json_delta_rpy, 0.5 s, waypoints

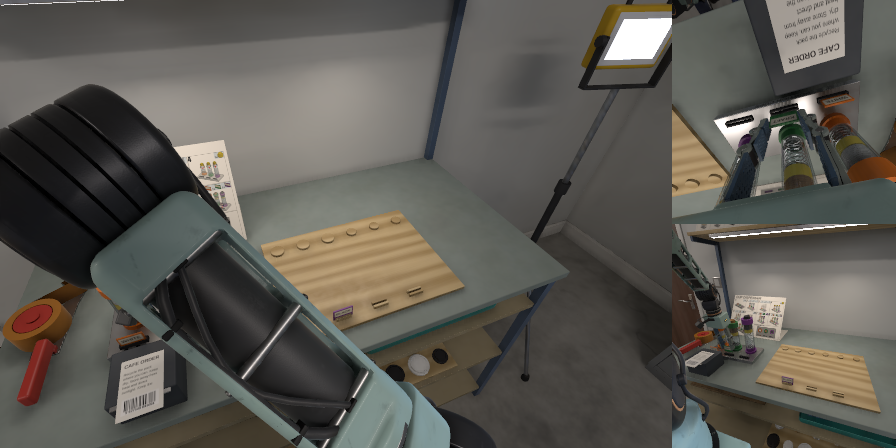R 505 286 87, 17 -1 -99, 0 100 -1, 49. Base. Camera -1 105 692, 71 -27 -65, -36 -93 0

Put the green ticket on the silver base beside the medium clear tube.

{"arm": {"position": {"x": 0.5, "y": 1.5, "z": -6.3}, "rotation": {"roll": 0.2, "pitch": -0.1, "yaw": 0.1}, "grip": 0.31}, "base": {"forward": -0.1, "left": 0.0, "turn_left": 0.0}}
